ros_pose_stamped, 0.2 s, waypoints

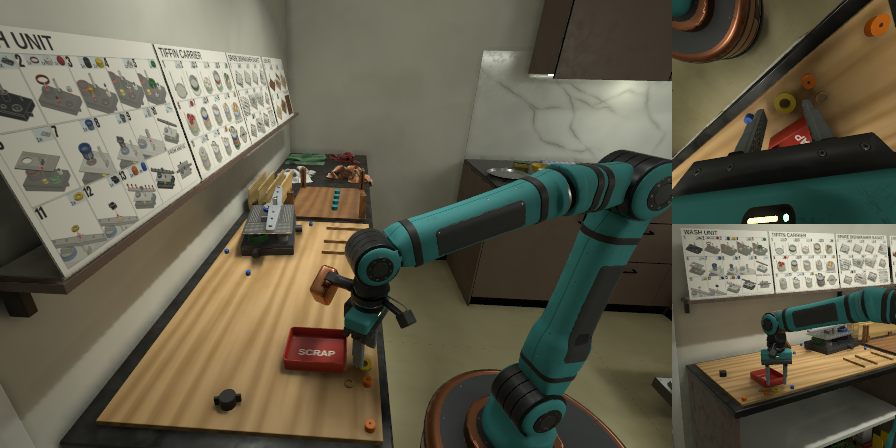R 515 115 51, 0 0 -100, 48 88 0, 50. Camera 574 646 579, 1 -91 -42, -100 -2 2
pose: {position: {x: 0.5151, y: 0.1149, z: 0.0505}, orientation: {x: 0.249, y: 0.968, z: 0.000, w: 0.001}}
gripper: {position: 0.0505}

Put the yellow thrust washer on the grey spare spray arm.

pose: {position: {x: 0.5156, y: 0.1152, z: 0.0357}, orientation: {x: 0.245, y: 0.969, z: 0.000, w: 0.000}}
